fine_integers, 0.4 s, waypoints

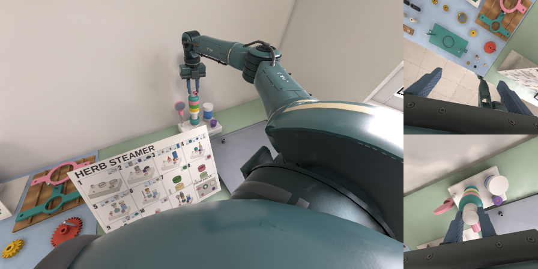R 573 -448 264, 3 0 -100, -42 -91 -1, 28. L 435 369 447, 0 0 -100, 0 -100 0, 110. Base. Head -43 46. Camera 85 -53 590, 51 -48 -71, -68 -73 0
57322,-44809,26422,-30635,6792,-418,2829,43484,36888,44683,31398,16,60,11000,0,0,0,-7488,7981

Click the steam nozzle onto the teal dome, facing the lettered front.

57324,-44940,24963,-30631,6755,-194,2022,43764,36715,44636,31418,15,10,11000,11,12,1,-7485,7980
